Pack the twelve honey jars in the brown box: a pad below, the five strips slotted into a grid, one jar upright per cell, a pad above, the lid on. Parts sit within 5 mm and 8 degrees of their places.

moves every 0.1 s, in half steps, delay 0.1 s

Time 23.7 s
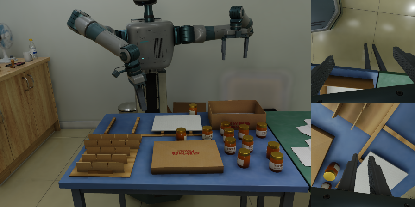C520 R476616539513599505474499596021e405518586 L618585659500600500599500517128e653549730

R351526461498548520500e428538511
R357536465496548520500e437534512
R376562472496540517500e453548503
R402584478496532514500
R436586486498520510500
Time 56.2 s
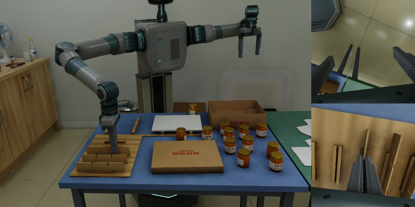C520 R450646500500600500491500400002e395549559 L645585673500600500590500544128e659549751

hold
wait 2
R498480501 L491500489498494504497
R498458501 L479502476495488510491
R501420502 L466502458493482516500
R501388502e491460508 L458504444491476523493
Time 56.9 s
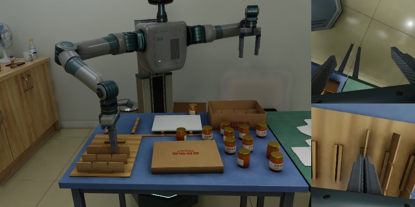C520 R450643500500600500491500400002e394547560 L643585671497600499588503547119e660549749

R507364505502498499500e489448512 L449504433491472529500
R515356511503498495500 L444506425489468533493
R542366527508494485500 L440506420490466535500
R573386546512490474500 L438504419491464536493
R600418562517486464500 L437504417493464538500
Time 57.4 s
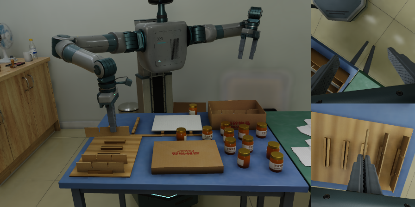C520 R454617502505600502493502400002e392539562 L633587657478597490575523563098e663548742

R616444572519484458500 L437504417494466539493
R623464574518484453500e502506499 L439504416497466539500
R627474575518484450500 L439502416498468541493
R627476575517484449500 L440502417498468541500
R629478577517486449500 L438500419499468543493
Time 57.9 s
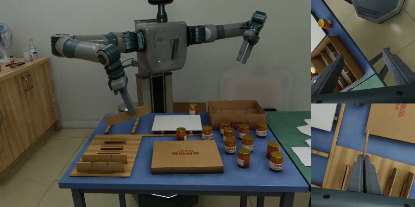C520 R477607516531594515506514401002e392540562 L621588640457588481550541577084e667548733

R627478575514486449500 L438502419501468541500
R627476575513486447500e508528491 L438500419504470541493e512502453
R627476575513486447500e509532489 L440500417505472543500e514504449
R626474574513488447500e515534487 L441500419506474544494e514506446
R626474574513488447500e518540484 L441500419506474544500e515512440
